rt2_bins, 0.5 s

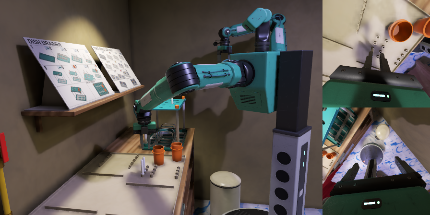R 399 -178 525, 0 0 -100, 0 -100 0, 110. L 356 576 137, 0 0 -100, -61 -79 1, 22. Base. Camera -530 1232 546, 74 -64 -19, -66 -75 -4

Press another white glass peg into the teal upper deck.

0 128 128 128 128 128 128 0 117 147 114 128 127 130 205 128 128 128
